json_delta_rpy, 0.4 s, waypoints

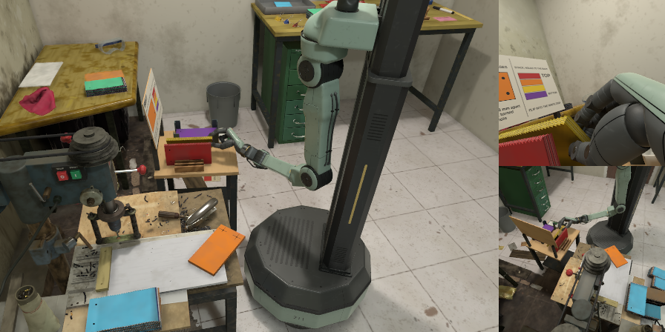R 531 -215 585, 95 15 -29, 29 -78 55, 7, tips 19 43 148, 30 69 149, 7 70 150, -13 50 68. Base. Camera 60 1142 1561, 16 -77 -62, -97 -23 3

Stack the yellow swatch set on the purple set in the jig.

{"arm": {"position": {"x": 3.5, "y": -11.2, "z": 5.0}, "rotation": {"roll": 10.0, "pitch": 3.7, "yaw": -0.1}, "grip": 0.00, "thumb": {"thumb_x": 2.6, "thumb_y": 22.7, "thumb_z": -9.2}, "index": {"index_x": -1.7, "index_y": -10.7, "index_z": -4.4}, "middle": {"middle_x": -0.5, "middle_y": -11.9, "middle_z": -5.2}, "ring": {"ring_x": 0.0, "ring_y": 0.1, "ring_z": -0.4}}, "base": {"forward": 0.1, "left": 0.0, "turn_left": 0.0}}
